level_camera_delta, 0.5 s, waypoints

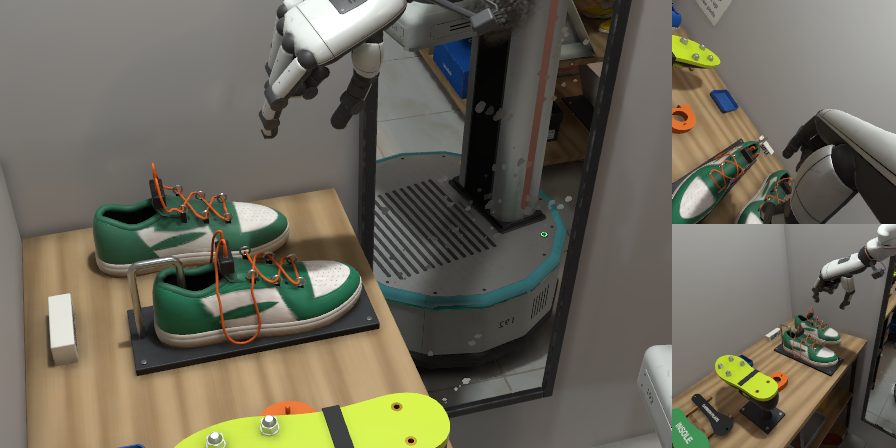R -38 637 1010, -29 95 9, -83 -20 -52, 51, tips 22 17 176, 21 117 178, 9 62 106, -14 57 94, -31 56 85. Base. Camera 918, 0 62 78, 100 0 0

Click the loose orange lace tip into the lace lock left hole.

R508493509491502495499t501501500i500500500m500500500r500500500l500500499 B500500500
